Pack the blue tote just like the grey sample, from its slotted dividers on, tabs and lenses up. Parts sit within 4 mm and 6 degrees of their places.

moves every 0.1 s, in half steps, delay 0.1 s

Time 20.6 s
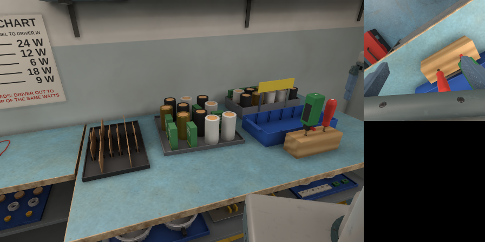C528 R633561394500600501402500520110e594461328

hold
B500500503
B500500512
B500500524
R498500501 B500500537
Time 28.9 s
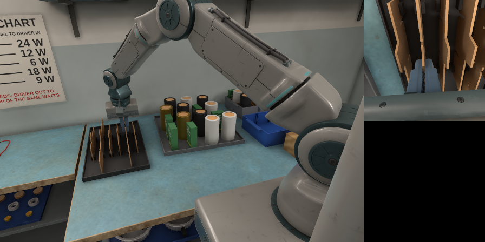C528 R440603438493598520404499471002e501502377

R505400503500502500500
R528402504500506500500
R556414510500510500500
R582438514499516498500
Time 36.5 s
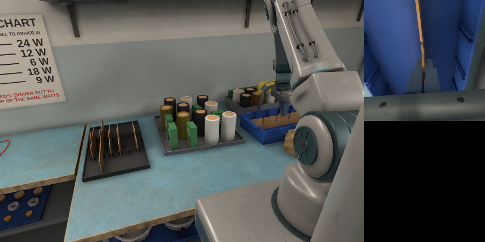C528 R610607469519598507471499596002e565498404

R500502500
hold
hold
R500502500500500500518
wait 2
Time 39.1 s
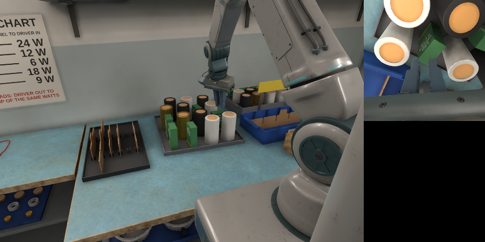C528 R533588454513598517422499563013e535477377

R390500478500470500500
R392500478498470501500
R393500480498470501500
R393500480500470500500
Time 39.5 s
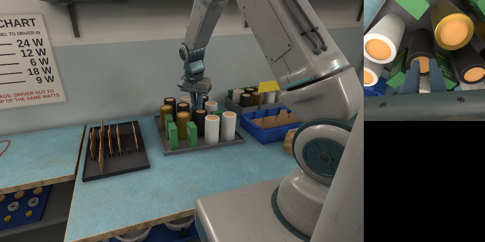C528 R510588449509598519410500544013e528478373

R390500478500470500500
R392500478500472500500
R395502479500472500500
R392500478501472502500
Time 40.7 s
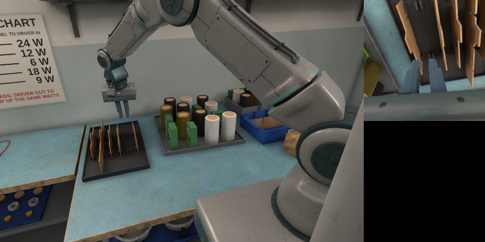C528 R439588435497598521401500485013e502495371

R397512478500482500500
R414520481501486502500
R446524490501492502500
R475520495501496502500
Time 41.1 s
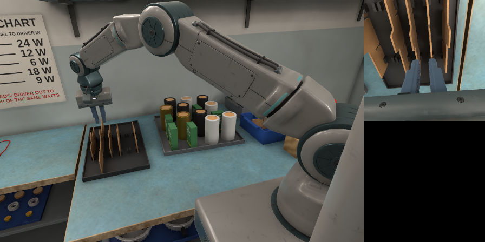C528 R419591431495598520404500473013e492509371

R491510499
hold
hold
hold
R503514501
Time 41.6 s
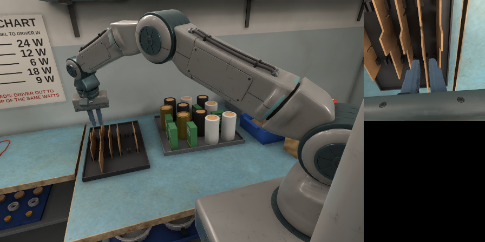C528 R417593431494598520404500472013e490513371

R503528501
R502542499
R502548499
R500542500
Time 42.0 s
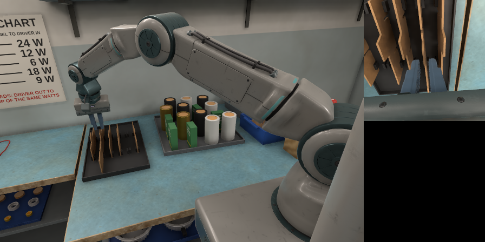C528 R417598431494598520404500472013e489515372

R501532502
R500518500
R502506499
hold
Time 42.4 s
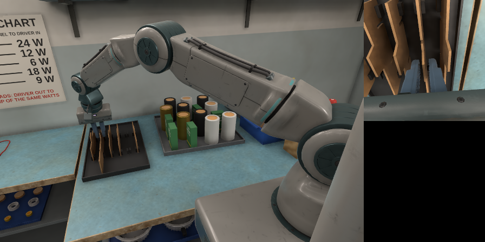C528 R417606431494598520404500472013e488518373

hold
R500500500500500500487
hold
hold
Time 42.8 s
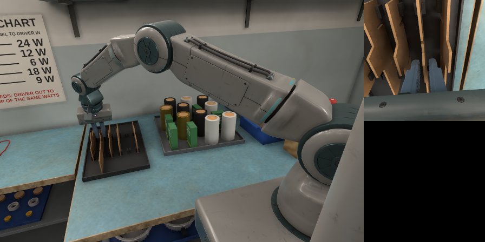C528 R417606431494598520404500472004e488518373

hold
R500496500
R500474500
R501448502
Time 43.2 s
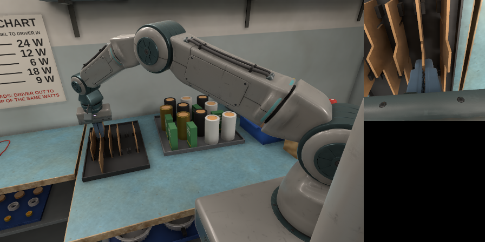C528 R417605431494598520404500472002e488518373

R503418501
R507402502
R528400504500504500500
R557414507500508500500
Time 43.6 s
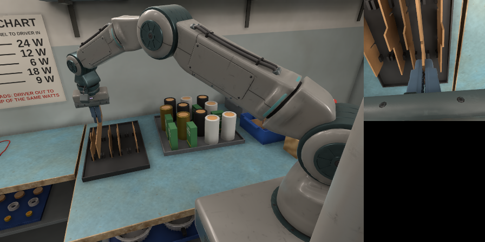C528 R418587431494598521404500472002e491510371

R583440511500514500500
R600464512500518500500
R609484513497520499500
R613492512497520499500
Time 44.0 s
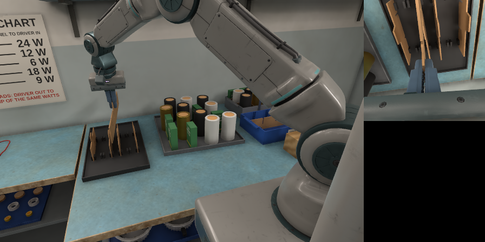C528 R437576433495598521401499483002e502493368

R614496514499522498500
R611496513499524498500
R611496513499526498500
R611498513500528500500
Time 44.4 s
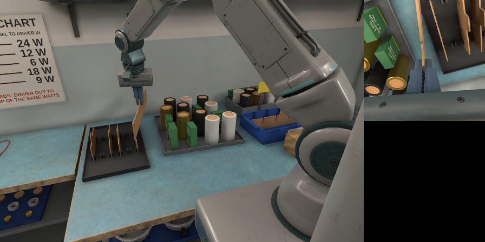C528 R462575436500598521400500500002e514482366

R613498512500528500500
R613496512497528499500
R611496513497528499500
R611498513500528500500
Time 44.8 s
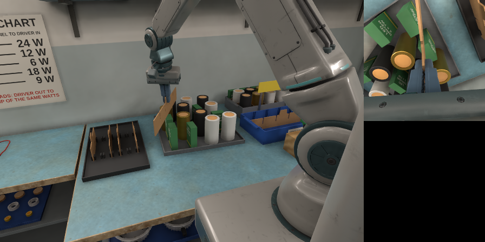C528 R486575439504598520402499521002e524475364

R614498514500530500500
R613496512499530498500
R611496513499530498500
R611498513500530500500
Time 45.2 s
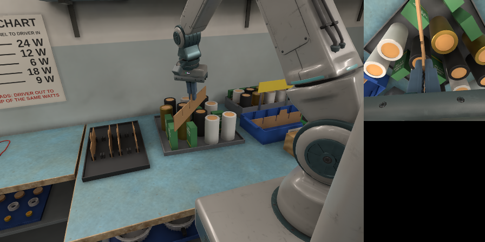C528 R511574442508598518409500542002e532470363

R613498512498530501500
R613498512498530501500
R611498513499530498500
R611498511499530498500
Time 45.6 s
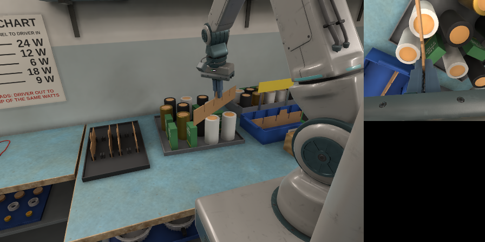C528 R535574444511598515421499562002e540468364

R611498511500528500500
R613498512500528500500
R611498513500528500500
R611498513500526500500
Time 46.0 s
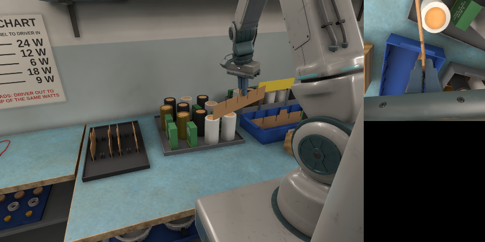C528 R559574447514598512437500577002e546468367

R611496513500526500500
R611498511500526500500
R611500511500524500500
R611500513500522500500
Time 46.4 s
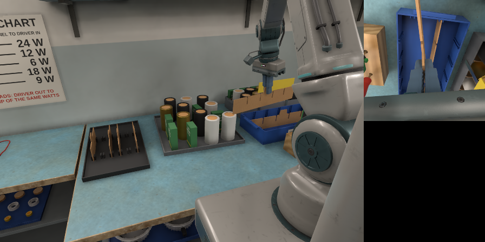C528 R583573449516598509453500588002e552470372

R611506513500520500500
R607518512500518500500
R593540508500516500500
R576560507500512500500
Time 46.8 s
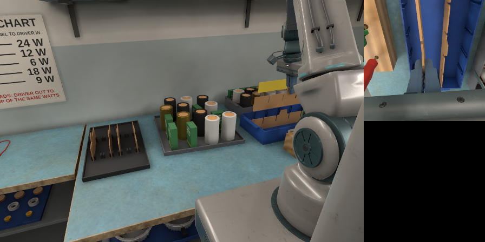C528 R607576452516598506467500594002e560475381

R545560504
R518546503
R502524499
R499508498500502500500
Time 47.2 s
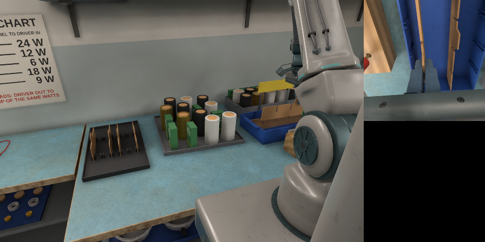C528 R615587453517598505470500595002e566481389

hold
hold
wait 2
R502506499
R502514499
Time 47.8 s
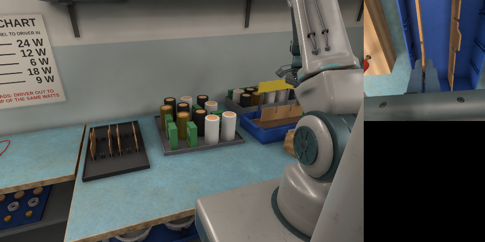C528 R615588453517598505471500596002e566482389

R502516499
R500512500
R500510500
R502510499
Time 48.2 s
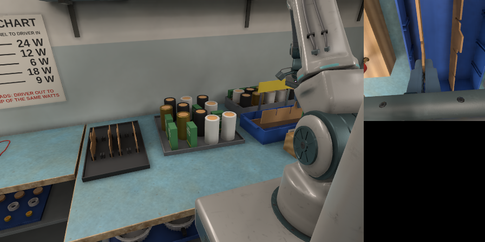C528 R616591453517598505471500596002e566483391

R503508501
R503508501
R503508501
R502510499
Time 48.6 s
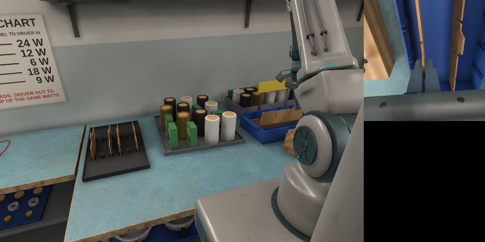C528 R616593453517598505471500596002e566484392

R499510498501498497500
R499510498
R498504501501500497500
hold
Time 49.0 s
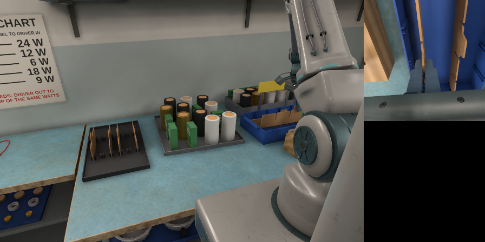C528 R616595453518598506470500595002e566484392

hold
hold
R499510498
R497522499499500498500
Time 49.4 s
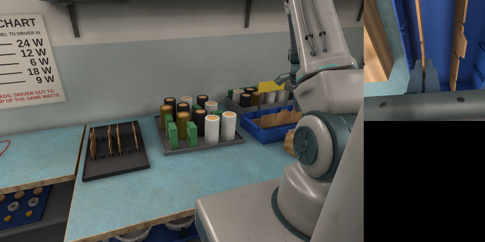C528 R616595453518598506470500595002e566484392

R497536499
R500540500
R502536499
R500530500
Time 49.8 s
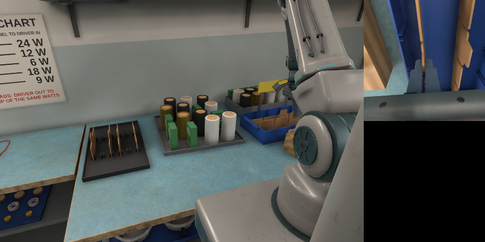C528 R615602453519598506470501595002e566488395

R499522498
R499514498
R500508500
hold
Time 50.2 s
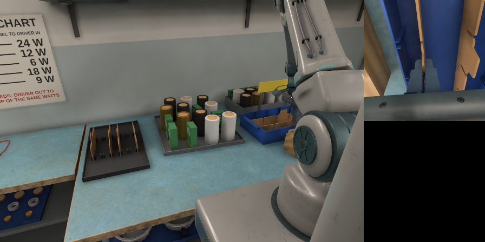C528 R615607453519598506470500595002e566490398

hold
hold
R499500498501500502518
hold
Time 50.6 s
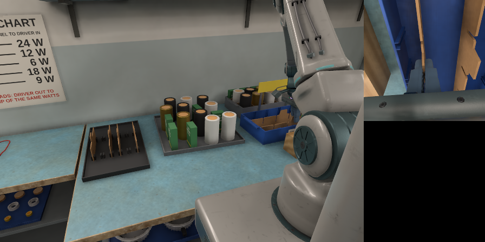C528 R616607453520598506470500596002e566490398

R500500500500500500500
hold
R500488500
R500466500
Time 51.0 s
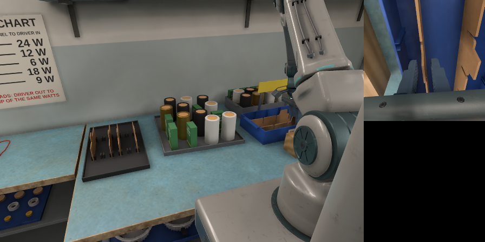C528 R615607453520598506470500596020e566490398

R494444500
R485428500500498500500
R461432498500492500500
R431450493500486500500
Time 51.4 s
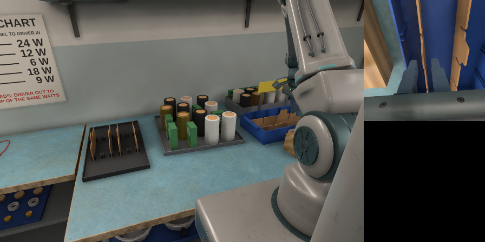C528 R614596453519598506470500595020e564485393

R407468490499482503500
R396484491499478503500
R394494492498476501500
R394498490498474501500
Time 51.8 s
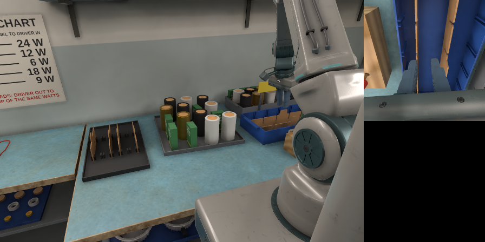C528 R596588451517598509457500590020e556477384

R392500490499472503500
R394500490499470503500
R394500490499470503500
R392500490499468503500
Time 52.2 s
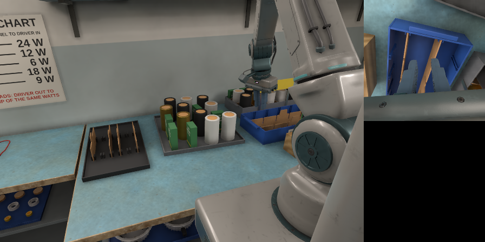C528 R572588449515598511439500580020e548474378

R394500490499468503500
R394500490499468503500
R393500488498466501500
R394500490496466501500
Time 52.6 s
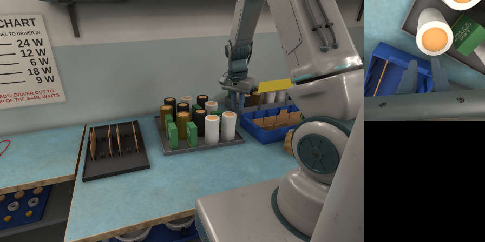C528 R549588446510599513422500563020e542473373

R392500490497466503500
R394500490499466503500
R393500488498466501500
R393500488498466501500
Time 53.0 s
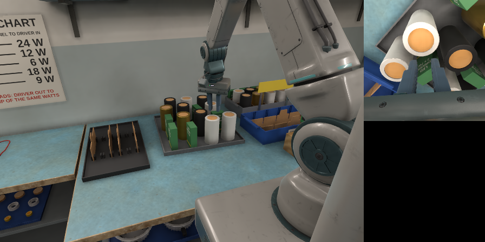C528 R526588444506599514409500540020e536473371

R394500490497466503500
R393500488497468503500
R393500488498470501500
R393502488498470501500
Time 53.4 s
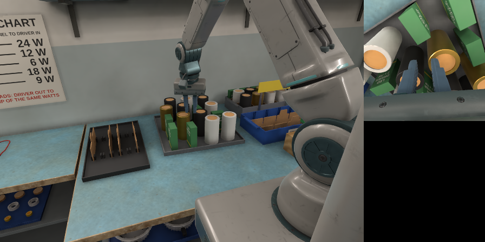C528 R503588442502599513401500516020e530476372

R394502490498470501500
R396500489498470501500
R393500488498472501500
R393502488498476501500
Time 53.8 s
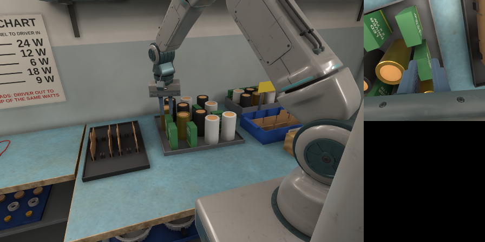C528 R479588439500599512400500493020e521481373

R396506489498478501500
R400512488500478500500
R419518490501484502500
R448524494501490502500
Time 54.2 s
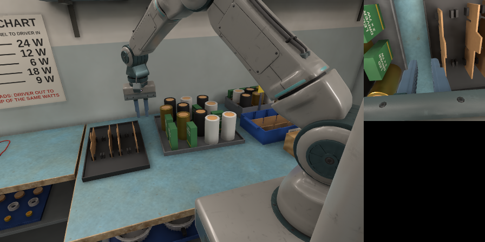C528 R457589437498599510403501476020e511490375

R475520500
hold
hold
hold
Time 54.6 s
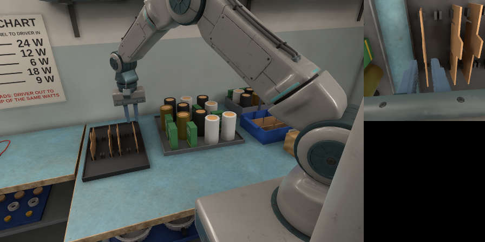C528 R449593436497599510404500472020e507495376

hold
R500514500
R501530497
R501544497
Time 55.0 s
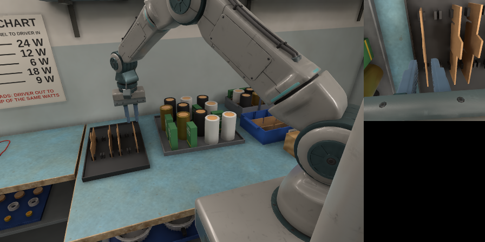C528 R449594436497599510404500472020e507495376

R502548499
R502542499
R500532500
R500518500
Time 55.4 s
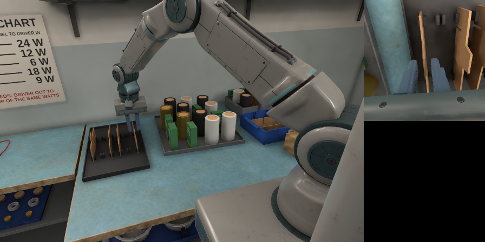C528 R449604436497599510404500472020e504499378

hold
hold
R500500500501500502480
R500500500
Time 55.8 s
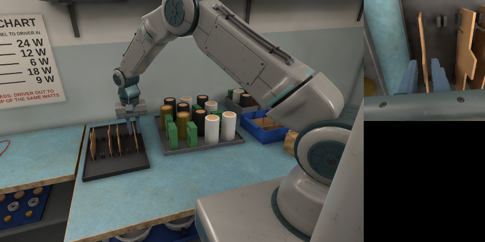C528 R449606436497599510404500472020e504501379

hold
hold
R500496500
R500476500
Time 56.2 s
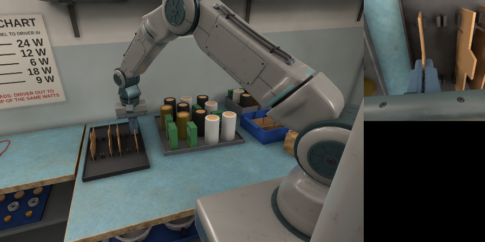C528 R449606436496599511404499472002e504500379

R500450500
R501422502
R505404503
R525402505
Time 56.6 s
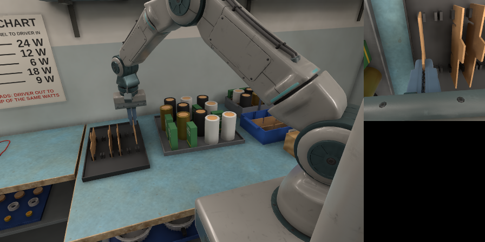C528 R449593436496599511404499472002e506496377

R551414509
R578438515
R594462518497500499500
R602480518
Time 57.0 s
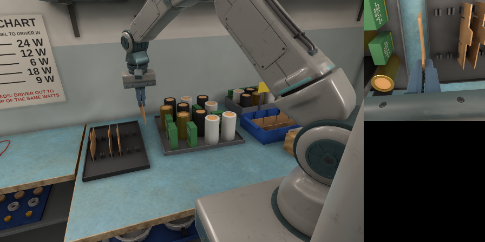C528 R462577438496599511404499472002e516485373

R605492519
R607496518
R607498520
R607496520497498499500
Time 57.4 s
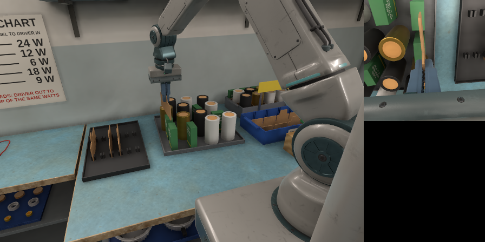C528 R485575442496599510404499472002e529477372

R607498518
R607498518
R605498519
R605496519
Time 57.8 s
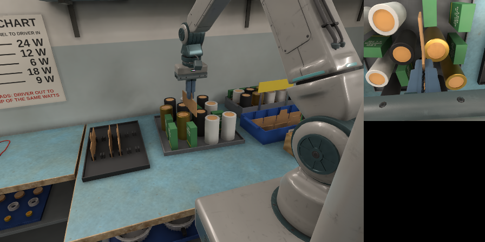C528 R508575446497600509404499471002e539473372

R607498518497500499500
R607498518
R607498520
R607498518
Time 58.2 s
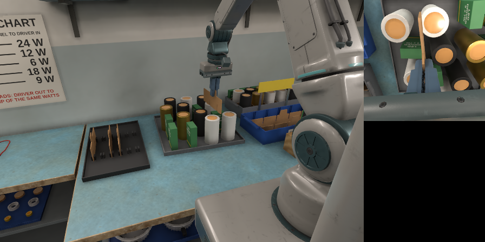C528 R531575450497600508404499471002e549471373

R607498518497500499500
R605498519
R605498519
R607498518
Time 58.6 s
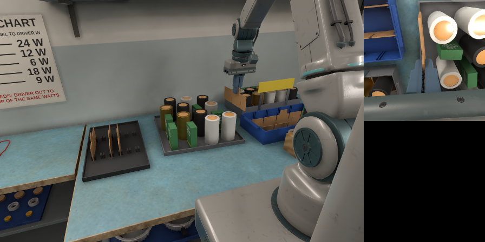C528 R554574454498600507404500471002e558471375

R607498518
R607498520499500498500
R607498518
R607498518497500499500
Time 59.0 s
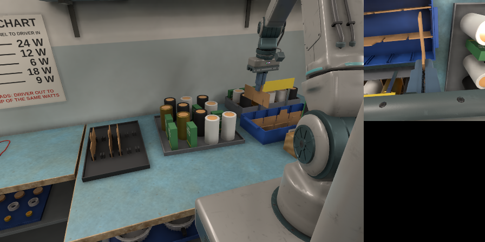C528 R580574459498600506404500471002e569474380

R605498519
R605500519
R607500518
R607498518500500500500
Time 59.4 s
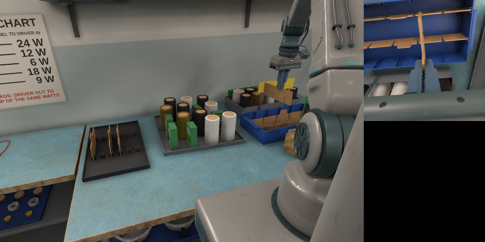C528 R601573463498600505404500471002e576478384

R605500519
R605508519
R602520518499500498500
R589544516
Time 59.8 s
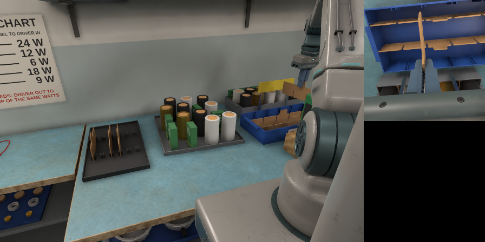C528 R624574467498600504404500471002e587485389

R569562512
R540560506
R515544501
R503522501
